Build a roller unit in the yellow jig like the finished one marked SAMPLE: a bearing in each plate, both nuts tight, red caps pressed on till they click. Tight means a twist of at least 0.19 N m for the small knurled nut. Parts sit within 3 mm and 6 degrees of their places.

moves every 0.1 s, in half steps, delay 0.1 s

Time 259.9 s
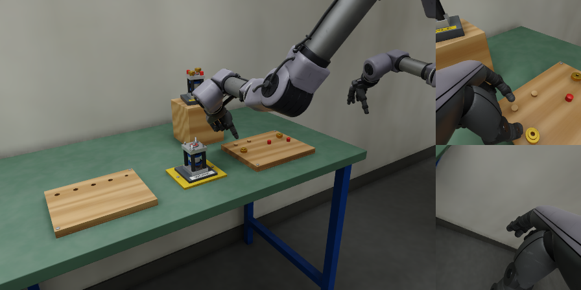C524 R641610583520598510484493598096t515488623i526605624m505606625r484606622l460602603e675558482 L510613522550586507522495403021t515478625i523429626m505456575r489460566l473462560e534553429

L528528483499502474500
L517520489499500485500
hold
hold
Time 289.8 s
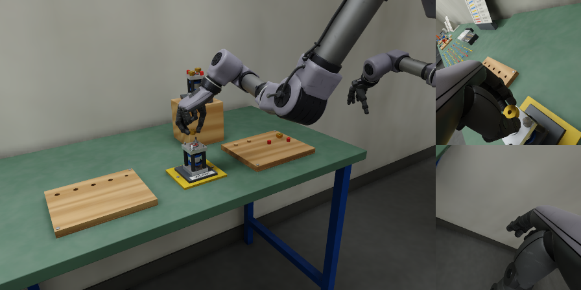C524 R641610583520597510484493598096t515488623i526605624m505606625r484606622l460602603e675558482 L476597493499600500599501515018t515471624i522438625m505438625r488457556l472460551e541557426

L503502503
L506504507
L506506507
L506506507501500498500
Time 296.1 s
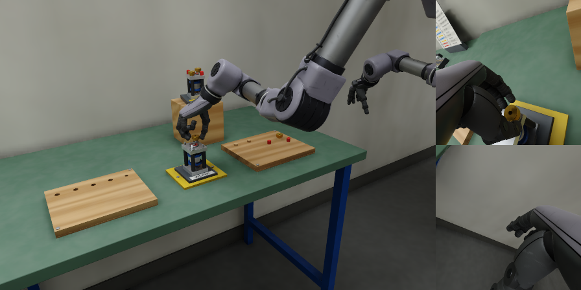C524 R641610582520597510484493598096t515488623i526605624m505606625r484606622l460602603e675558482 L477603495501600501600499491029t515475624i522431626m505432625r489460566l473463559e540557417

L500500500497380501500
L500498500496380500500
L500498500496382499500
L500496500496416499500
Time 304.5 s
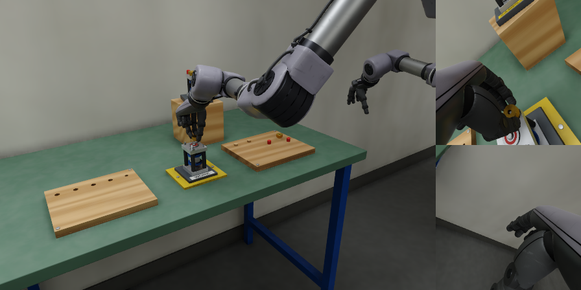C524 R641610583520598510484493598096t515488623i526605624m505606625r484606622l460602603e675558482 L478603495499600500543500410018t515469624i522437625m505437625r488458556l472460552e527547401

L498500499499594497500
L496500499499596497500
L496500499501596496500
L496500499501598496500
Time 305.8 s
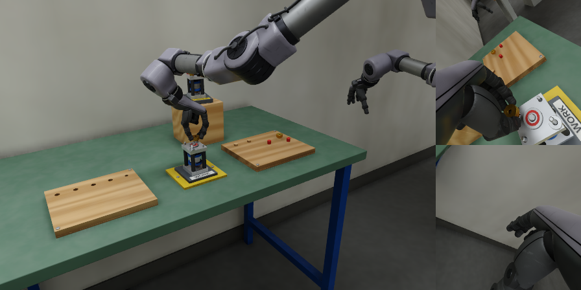C524 R641610583520597510484493598096t515488623i526605624m505606625r484606622l460602603e675558482 L478603495500600501415500448018t515469624i522437626m505437625r488458556l472460552e515535435

L502498501500490500500t500498500i500501500m500501500r500499500
L500500500500486500500t501500500i500499500m500499500r500501500
L499500502500484500500t501500500r500501500
L499500502500476500500i500499500m500499500
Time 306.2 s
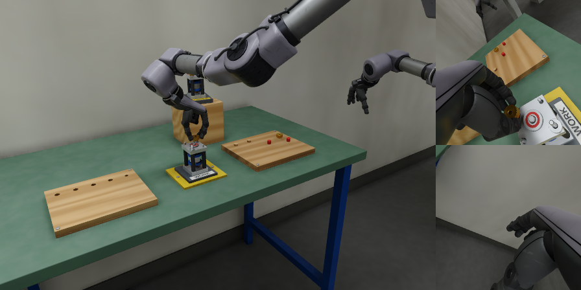C524 R641610583520598510484493598096t515488623i526605624m505606625r484606622l460602603e675558482 L478603495500600500418500443020t515471625i522436626m505436625r488458556l472460552e515536432

L500500500500464500500t500500499i500499500m500499500
L501502498500440500500t500503500i500496500m500496500
L501502498500418500500t500503500i500496500m500497500
L501502498501408498500t500503500r500500501l500500501
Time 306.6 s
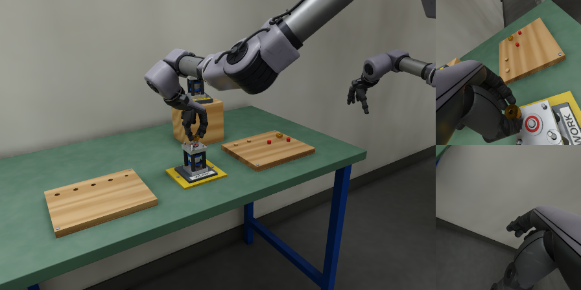C524 R641610583520598510484493598096t515488623i526605624m505606625r484606622l460602603e675558482 L478603495499600499438499422024t515473624i522434626m505434625r488458556l472460552e514537421

L502500501503404499500t500501500r500501505l500501504
L501498503504406501500r500501505l500501504
L503500503504406501500r500501506l500501504
L503500503502406501500m500499500r500501505l500501504
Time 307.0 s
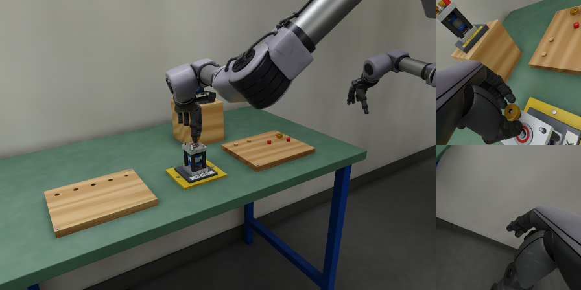C524 R641610583520598510484493598096t515488623i526605624m505606625r484606622l460602603e675558482 L478603495500600499503499400029t515475625i522431626m505432625r489459560l473461555e517540402

L501500503499400502500
L499500502499392502500r500500502
L497502503499386502500l500500501
L497502501499382502500r500500501
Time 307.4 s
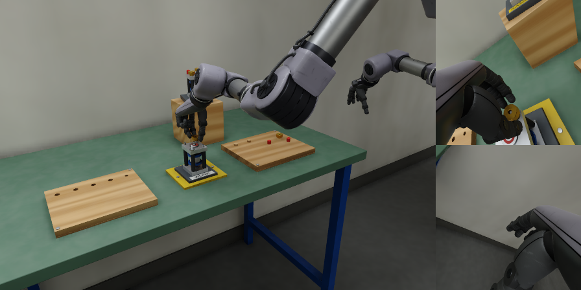C524 R641610583520597510484493598096t515488623i526605624m505606625r484606622l460602603e675558482 L478603495502600500570499428029t515475625i522431626m505431625r489460565l473462559e530551404

L497500501497382503500
L499500502497380503500
L499500502497380501500
L499498502497382501500
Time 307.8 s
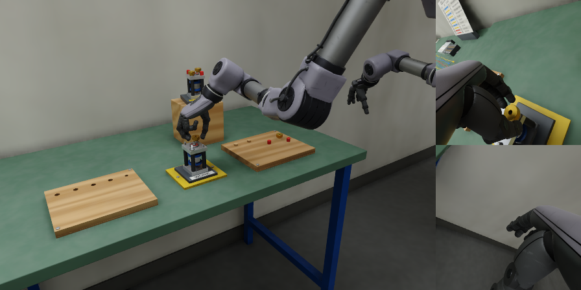C524 R641610583520597510484493598096t515488623i526605624m505606625r484606622l460602603e675558482 L478603495501600502600499507029t515475625i522431626m505431625r489460566l473462559e543558425

L498498499496382500500
L500498500496386499500
L500496500496424500500
L501496498496470500500
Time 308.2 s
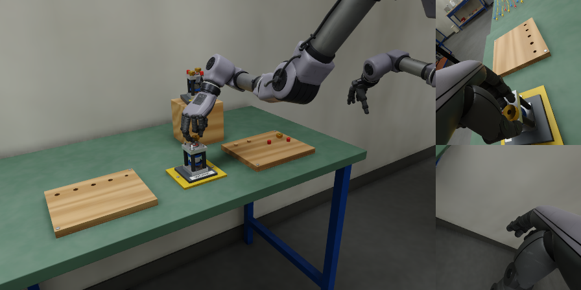C524 R641610583520597511484493598096t515488623i526605624m505606625r484606622l460602603e675558482 L477603496500600502559498580029t515475625i522431626m505431625r489460566l473462559e542550450

hold
hold
L501500503498502499500t500498500i500503500m500501500
L501500503500504500500t500494500i499507500m500505500
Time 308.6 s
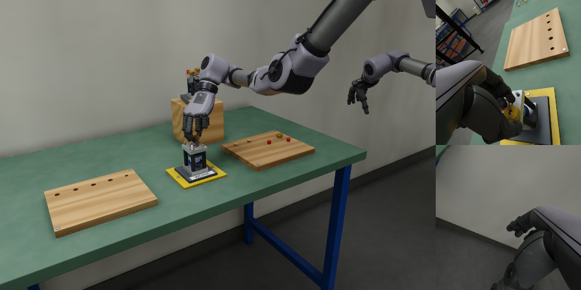C524 R641610583520597510484493598096t515488623i526605624m505606625r484606622l460602603e675558482 L477603495500600501548500588029t515475625i522431626m505431625r489460566l473462559e541548454

L500500500500506500500
L501502498500510500500t500495500i499507499m500505500
L500500500500514500500t499500500i500501499m500505500
L502500501500518500500t500495499i500504499m500501500
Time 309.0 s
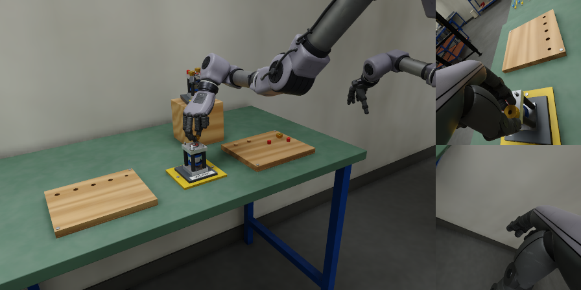C524 R641610583520597510484493598096t515488623i526605624m505606625r484606622l460602603e675558482 L477603495500600500552500585020t515471625i522437626m505436625r489460566l473462559e541548453

L502502501500532500500t501488496i499507498m500503498r500499498l500500498
L502502501500548500500t501483495i499510498m500506497r500500497
L502502501500572500500i499510497m500507497r500500497l500500497
L500502500500590500500t501484495i499511497r500500497
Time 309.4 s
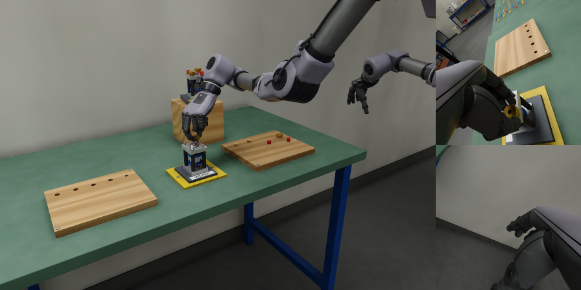C524 R641610583520598510484493598096t515488623i526605624m505606625r484606622l460602603e675558482 L478603496500600500571500571018t516469624i522437626m505436625r489460564l473462558e543552446

L501500498500598500500t501483495m500508497r500500497l500500498
L503500499500600500500r500500497l500500498
L501502498502600501500r500500497l500500498
L501502498503600499500
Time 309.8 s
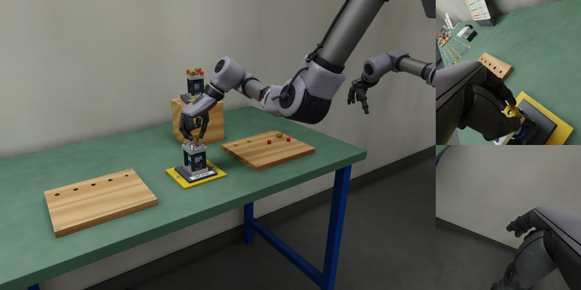C524 R641610583520598510484493598096t515488623i526605624m505606625r484606622l460602603e675558482 L478603496500600499600500508017t515470624i522438626m505437625r489460560l473462555e544558426

L501500498501598498500r500499498l500499498
L501500498501598498500
L501502498501598498500
L499502497503600499500r500499498l500499498
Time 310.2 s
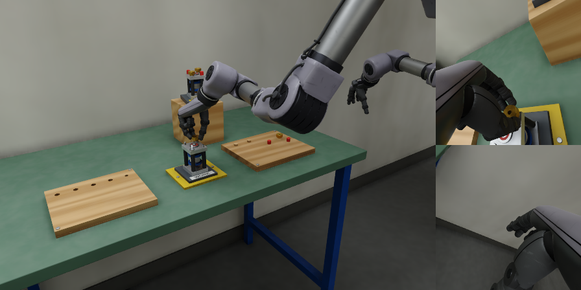C524 R641610583520598510484493598096t515488623i526605624m505606625r484606622l460602603e675558482 L478603496500600499579500438017t515470624i522438626m505437625r488459558l473461553e534553407

L499500497503596499500
L499500497501594498500
L499502497499592497500
L497502497499594497500
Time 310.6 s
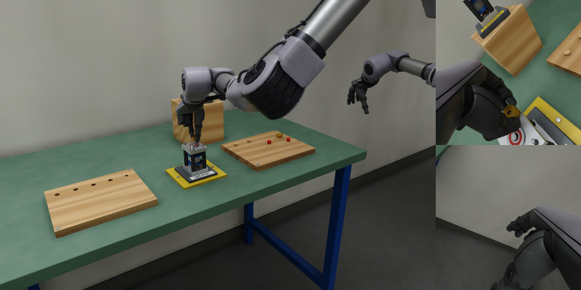C524 R641610583520597510484493598096t515488623i526605624m505606625r484606622l460602603e675558482 L478603495499600500517500401017t515470624i522438626m505437625r488458556l472460551e520542401

L496502499501598498500
L496500499501596498500
L496500499499600497500
L496500500499598497500
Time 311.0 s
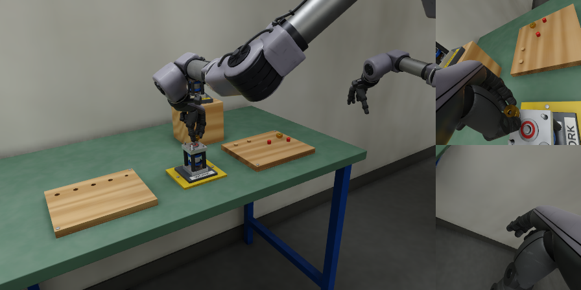C524 R641610582520597510484493598096t515488623i526605624m505606625r484606622l460602603e675558482 L478603495499600500448500414017t516470625i522438626m505437625r488458556l472460551e514538415

L499500502499568497500
L502500501498528499500
hold
hold
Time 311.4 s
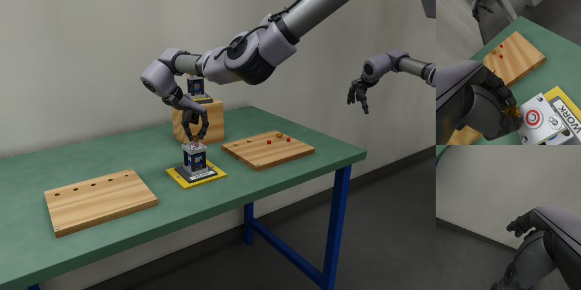C524 R641610583520597511484493598096t515488623i526605624m505606625r484606622l460602603e675558482 L478603495500600501414500448017t516469624i522437626m505437625r488458556l472460551e515535435

L499500502500494500500t500486495i499509497m500506497r500499500
L501500503500490500500t500494498i500504499m500503499
L500500500500486500500t501500500i500499500m500499500r500501500
L499500502500482500500t501500500r500501500
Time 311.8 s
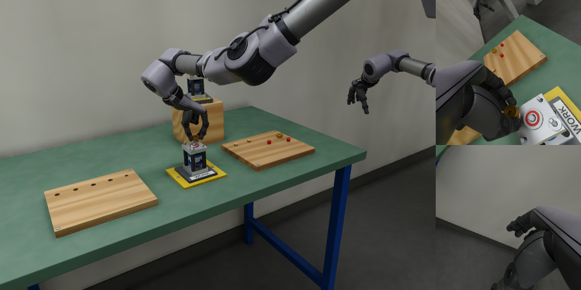C524 R641610582520597510484493598096t515488623i526605624m505606625r484606622l460602603e675558482 L478603495500600500416500446018t515471624i522438626m505437625r488457556l472460551e515535434

L499500502500474500500i500499500m500499500
L500502500500464500500t500500499i500499500m500499500
L501502498500440500500t500501500i500498500m500497500
L501500498500418500500t500504500i501494499m500495500r500500502l500501502
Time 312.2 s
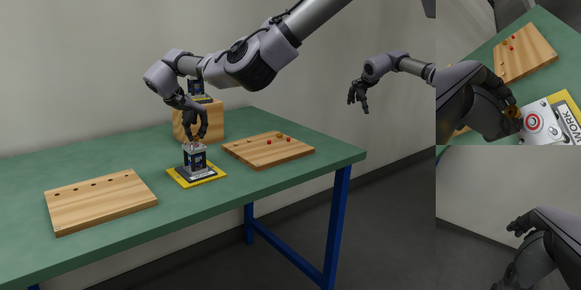C524 R641610583520598510484493598096t515488623i526605624m505606625r484606622l460602603e675558482 L478603495499600500428499430022t516472624i522436626m505436625r488458556l472460551e514537426

L503500499501408498500m500497500r500501505l500501504
L502500501503406499500t499502500i500497500r500502507l500501504
L501500503504406501500r500502506l500501505
L503500503504406501500t499499500i500501500r500500505l500501504
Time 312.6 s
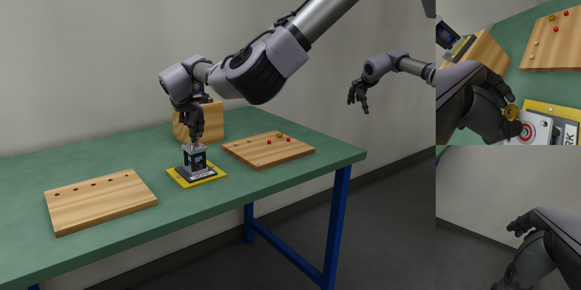C524 R641610583520598510484493598096t515488623i526605624m505606625r484606622l460602603e675558482 L478603495500600499484499401030t516475624i523430625m505432625r489460561l473461554e516538406

L503500503502404501500t500499500l500501504
L501502503499398502500
L499502502499392502500r500500501l500500501
L497500501499384502500
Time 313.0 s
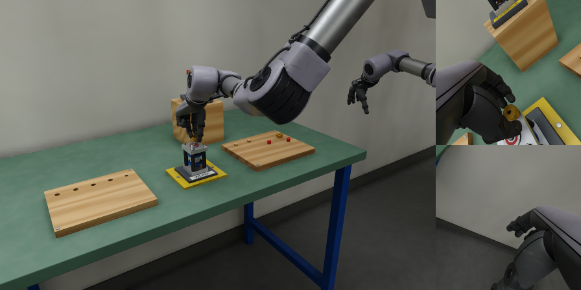C524 R641610583520598510484493598096t515488623i526605624m505606625r484606622l460602603e675558482 L478603495501600500553499415029t515475624i522431625m505432625r489460565l473463559e527547401

L497500501499384502500
L497500503499382504500
L499500502497380503500
L499500502496378500500
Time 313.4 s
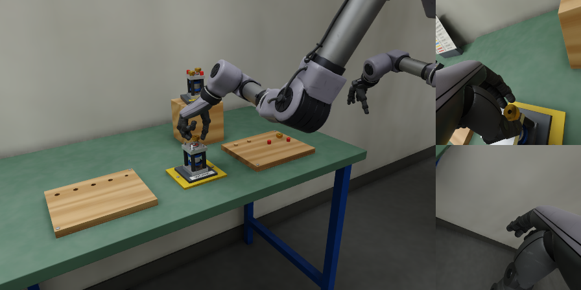C524 R641610583520597510484493598096t515488623i526605624m505606625r484606622l460602603e675558482 L478603495501600502599499485029t515475624i522431625m505432625r489460566l473463559e541557418

L499498502496382500500
L498498499496380500500
L500498500496386500500
L500496500496426500500
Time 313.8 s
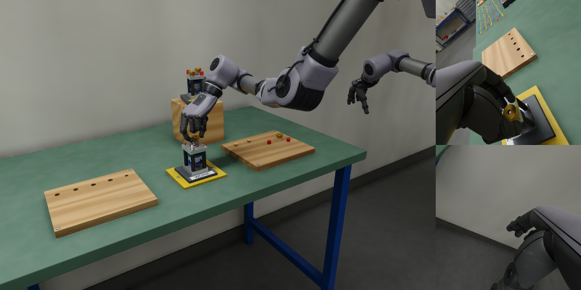C524 R641610583520597511484493598096t515488623i526605624m505606625r484606622l460602603e675558482 L477603496500600502574499568029t515475624i522431625m505432625r489460566l473463559e543553444

L503496499498470499500
hold
L501502498498500499500
L499500502
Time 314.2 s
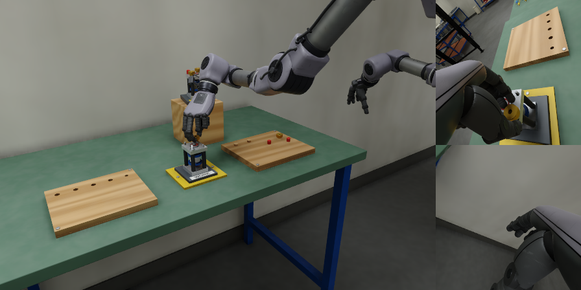C524 R641610582520597510484493598096t515488623i526605624m505606625r484606622l460602603e675558482 L478603495500600501548499588029t515475624i522431625m505432625r489460566l473463559e541548454

hold
hold
hold
L500500500500502500500t500497500i500503500m500503500
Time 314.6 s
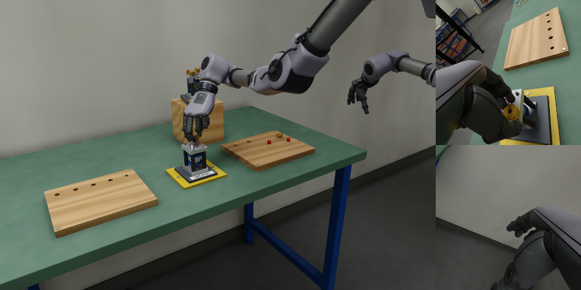C524 R641610583520597510484493598096t515488623i526605624m505606625r484606622l460602603e675558482 L478603495500600500548500588029t515475624i522431625m505432625r489460566l473463559e541547454

L498500499500504500500t500495500i500505500m500505500
L499500497500506500500t500495500i500505500m500505500
L501500498500508500500t500495500i500505500m500505500
L500500500500512500500t500501500i499505500m500505500
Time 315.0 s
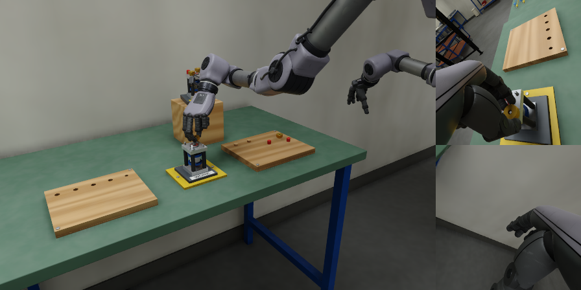C524 R641610583520597510484493598096t515488623i526605624m505606625r484606622l460602603e675558482 L477603495500600500550500586021t515472625i522435625m505436625r489460566l473463559e541548453

L500500500500520500500t500496498i500502499m500501499
L500500500500532500500t501488497i500504498m500503498r500500498l500500498
L502500501500548500500t501481495i500506498m500506497r500500497
L500500500500570500500t501482495i499508498m500507497r500500497l500500497
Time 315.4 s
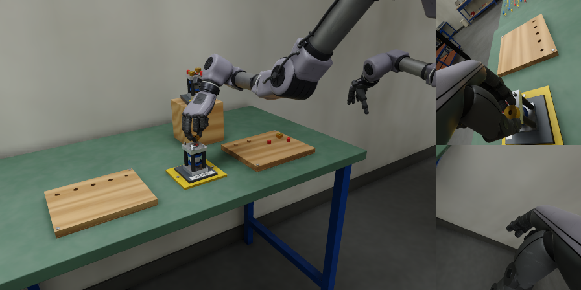C524 R641610583520597510484493598096t515488623i526605624m505606625r484606622l460602603e675558482 L478603495500600500563500577019t516471624i522437625m505437625r489460566l473463559e542551449

L500500500500590500500i499510498m500508497r500500497
L500500500502596501500i499510497r500500497l500500498
L501500498502598501500r500500497l500500498
L501500498502598501500i499509497r500500497l500500498
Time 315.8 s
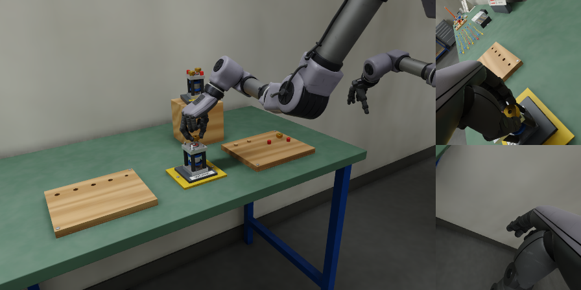C524 R641610583520598510484493598096t515488623i526605624m505606625r484606622l460602603e675558482 L478603495500600500596500526018t516470624i522437626m505437625r489460561l473463556e544557431

L501500498500600500500
L501500498501600498500r500499497l500499498
L501500498501602498500
L501500498503600499500
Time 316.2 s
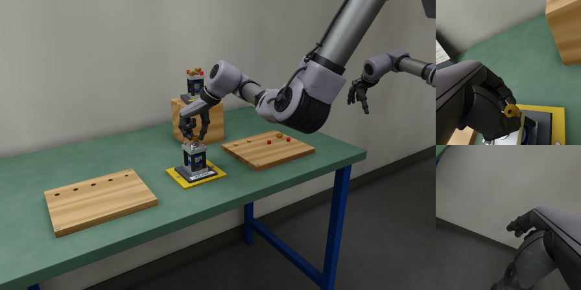C524 R641610583520598510484493598096t515488623i526605624m505606625r484606622l460602603e675558482 L478603495500600499589500454018t516470624i522437626m505437625r488459558l473462554e537555411

L501500498503600499500t500483495r500499499l500499498
L499500497501596498500
L499500497501594498500
L499500497501596498500
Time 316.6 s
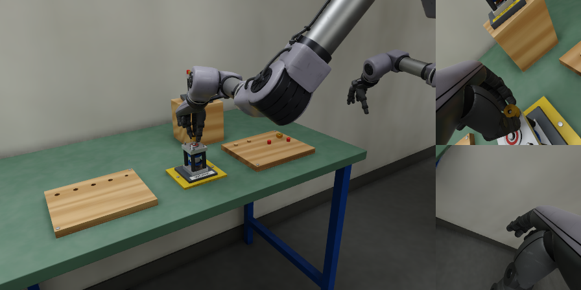C524 R641610583520598510484493598096t515488623i526605624m505606625r484606622l460602603e675558482 L478603495499600499536500407018t515469624i522437625m505437625r488458556l472461551e524545400

L499502497499596497500
L497500497499596497500
L497500497499600497500
L496500499499602497500
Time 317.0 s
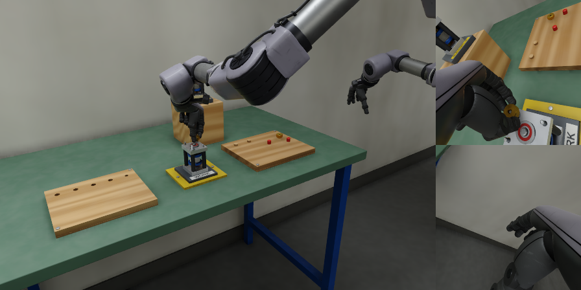C524 R641610583520597510484493598096t515488623i526605624m505606625r484606622l460602603e675558482 L478603495498600500466499406017t515469624i522437625m505437625r488458556l472461551e515538409

L498500499499596497500
L500500500499566497500
L502498501499528497500
hold
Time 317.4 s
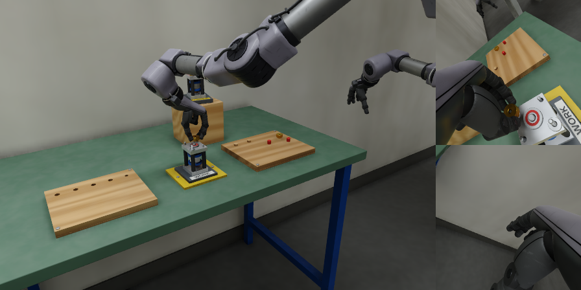C524 R641610583520597511484493598096t515488623i526605624m505606625r484606622l460602603e675558482 L478603495499600501416500446017t515469624i522436626m505437625r488458556l472461551e515535434

hold
L502500501498496499500t502486496i499508498m500508497r500499500l500499500
L502500501498490499500t501494499i500503499m500503499
L500500500500486500500t500499500i500499500m500499500r500501500l500501500
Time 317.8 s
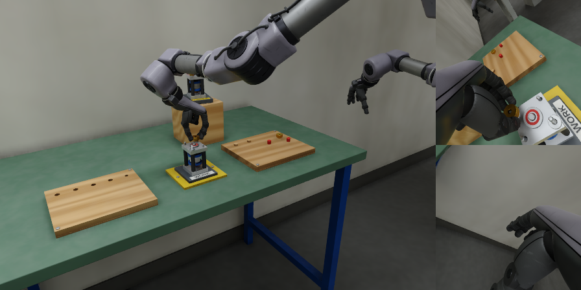C524 R641610583520597510484493598096t515488623i526605624m505606625r484606622l460602603e675558482 L478603495500600500415500447018t515469624i522437626m505437625r488458556l472461551e515535435

L501500498500482500500t500500499r500501500l500501500
L500500500500474500500i500499500m500499500
L500500500500464500500t501500500i500499500m500499500
L498502499500440500500t501501500i500497500m500498500
